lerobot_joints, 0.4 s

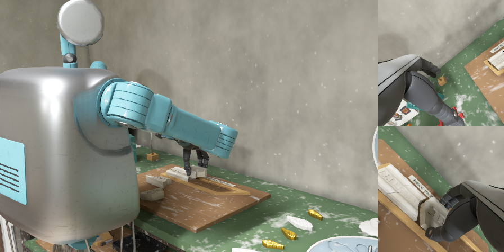R joints 67 15 -81 92 27 -83 77, 525 -18 72, 0 0 -100, 100 -3 0, 49, tips 15 15 124, 21 79 125, 4 79 125. L joints 59 62 -42 127 56 -89 51, 463 283 239, 0 0 -100, -100 0 0, 96, tips 15 12 123, 21 -106 124, 4 -106 125. Torso joints 358. Base. Camera -590 -993 574, 73 65 -22, 66 -75 -4
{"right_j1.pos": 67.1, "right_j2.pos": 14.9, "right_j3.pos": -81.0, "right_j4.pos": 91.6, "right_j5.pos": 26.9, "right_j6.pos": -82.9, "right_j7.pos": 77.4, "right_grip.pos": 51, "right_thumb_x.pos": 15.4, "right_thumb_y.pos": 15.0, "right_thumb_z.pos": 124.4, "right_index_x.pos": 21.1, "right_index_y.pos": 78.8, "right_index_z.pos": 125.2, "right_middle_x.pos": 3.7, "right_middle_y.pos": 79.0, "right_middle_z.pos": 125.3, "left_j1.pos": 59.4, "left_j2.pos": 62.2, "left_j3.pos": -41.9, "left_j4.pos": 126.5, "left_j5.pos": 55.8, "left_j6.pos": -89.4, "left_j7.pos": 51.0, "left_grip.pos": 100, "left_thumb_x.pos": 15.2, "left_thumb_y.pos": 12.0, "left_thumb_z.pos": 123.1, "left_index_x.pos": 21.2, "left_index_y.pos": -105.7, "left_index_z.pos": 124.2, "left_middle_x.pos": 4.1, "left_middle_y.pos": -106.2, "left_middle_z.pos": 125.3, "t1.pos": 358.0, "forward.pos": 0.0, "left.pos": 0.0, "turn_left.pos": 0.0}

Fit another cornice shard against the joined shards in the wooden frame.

{"right_j1.pos": 67.3, "right_j2.pos": 12.3, "right_j3.pos": -80.7, "right_j4.pos": 87.1, "right_j5.pos": 26.0, "right_j6.pos": -82.9, "right_j7.pos": 78.8, "right_grip.pos": 36, "right_thumb_x.pos": 16.4, "right_thumb_y.pos": 31.3, "right_thumb_z.pos": 122.3, "right_index_x.pos": 20.7, "right_index_y.pos": 68.1, "right_index_z.pos": 124.1, "right_middle_x.pos": 3.8, "right_middle_y.pos": 72.5, "right_middle_z.pos": 124.2, "left_j1.pos": 59.4, "left_j2.pos": 62.3, "left_j3.pos": -41.9, "left_j4.pos": 126.5, "left_j5.pos": 55.9, "left_j6.pos": -89.4, "left_j7.pos": 51.0, "left_grip.pos": 100, "left_thumb_x.pos": 15.2, "left_thumb_y.pos": 12.0, "left_thumb_z.pos": 123.1, "left_index_x.pos": 21.2, "left_index_y.pos": -105.7, "left_index_z.pos": 124.2, "left_middle_x.pos": 4.1, "left_middle_y.pos": -106.2, "left_middle_z.pos": 125.3, "t1.pos": 357.8, "forward.pos": -0.1, "left.pos": 0.2, "turn_left.pos": 0.0}
